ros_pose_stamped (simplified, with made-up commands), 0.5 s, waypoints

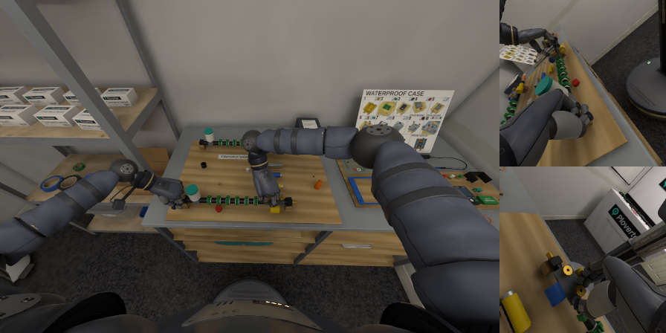R 438 -59 85, 0 0 -100, -88 -47 0, 24, tips 15 28 124, 24 66 125, 7 66 125, -10 40 65, -21 39 59. L 421 286 41, 2 -2 -100, 0 100 -2, 0, tips 35 -65 102, 20 -42 64, 6 -40 64, -10 -37 59, -22 -37 55. Base. Head 2 50. Camera 124 2 631, 64 2 -76, 3 -100 0
right_pose: {position: {x: 0.4379, y: -0.0593, z: 0.0846}, orientation: {x: -0.856, y: 0.517, z: -0.001, w: 0.001}}
right_gripper: {position: 0.0236}
right_thumb: {thumb_x: 0.0153, thumb_y: 0.0276, thumb_z: 0.1241}
right_index: {index_x: 0.0236, index_y: 0.0661, index_z: 0.1251}
right_middle: {middle_x: 0.0067, middle_y: 0.0664, middle_z: 0.1246}
right_ring: {ring_x: -0.0101, ring_y: 0.0405, ring_z: 0.0655}
right_little: {little_x: -0.0211, little_y: 0.0390, little_z: 0.0592}
left_pose: {position: {x: 0.4205, y: 0.2860, z: 0.0412}, orientation: {x: -0.001, y: 1.000, z: -0.011, w: 0.009}}
left_gripper: {position: 0.0000}
left_thumb: {thumb_x: 0.0349, thumb_y: -0.0650, thumb_z: 0.1020}
left_index: {index_x: 0.0205, index_y: -0.0417, index_z: 0.0638}
left_middle: {middle_x: 0.0061, middle_y: -0.0401, middle_z: 0.0642}
left_ring: {ring_x: -0.0096, ring_y: -0.0374, ring_z: 0.0586}
left_little: {little_x: -0.0219, little_y: -0.0374, little_z: 0.0546}
base: {forward: 0.0000, left: 0.0000, turn_left: 0.000}
head: {pan: 0.028, tilt: 0.873}

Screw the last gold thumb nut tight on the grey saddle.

right_pose: {position: {x: 0.4398, y: -0.0594, z: 0.0834}, orientation: {x: -0.840, y: 0.542, z: -0.002, w: 0.001}}
right_gripper: {position: 0.0148}
right_thumb: {thumb_x: 0.0153, thumb_y: 0.0311, thumb_z: 0.1241}
right_index: {index_x: 0.0237, index_y: 0.0608, index_z: 0.1251}
right_middle: {middle_x: 0.0067, middle_y: 0.0613, middle_z: 0.1247}
right_ring: {ring_x: -0.0101, ring_y: 0.0405, ring_z: 0.0651}
right_little: {little_x: -0.0208, little_y: 0.0390, little_z: 0.0592}
left_pose: {position: {x: 0.4201, y: 0.2870, z: 0.0310}, orientation: {x: -0.002, y: 1.000, z: -0.001, w: 0.000}}
left_thumb: {thumb_x: 0.0347, thumb_y: -0.0656, thumb_z: 0.1022}
left_index: {index_x: 0.0205, index_y: -0.0417, index_z: 0.0637}
left_middle: {middle_x: 0.0052, middle_y: -0.0417, middle_z: 0.0664}
left_ring: {ring_x: -0.0096, ring_y: -0.0374, ring_z: 0.0585}
left_little: {little_x: -0.0213, little_y: -0.0377, little_z: 0.0547}
head: {pan: 0.030, tilt: 0.873}
